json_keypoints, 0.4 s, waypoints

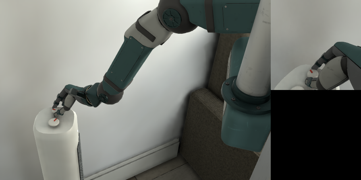R 211 682 757, -37 58 -73, 85 53 -1, 10, tips 16 29 124, 16 64 125, 7 44 71. Camera -508 258 1531, 75 17 -64, 26 -97 4
{"arm": {"points": [254.9, 612.2, 844.6, 198.3, 673.8, 757.3, 223.4, 689.5, 757.2], "thumb": [15.9, 29.3, 124.0], "index": [16.3, 64.2, 125.3], "middle": [6.7, 43.6, 70.8]}}

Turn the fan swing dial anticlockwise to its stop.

{"arm": {"points": [249.6, 638.8, 863.2, 203.1, 675.6, 758.4, 218.1, 688.9, 758.4], "thumb": [15.9, 34.9, 122.8], "index": [16.3, 56.8, 123.4], "middle": [6.7, 43.6, 65.9]}}
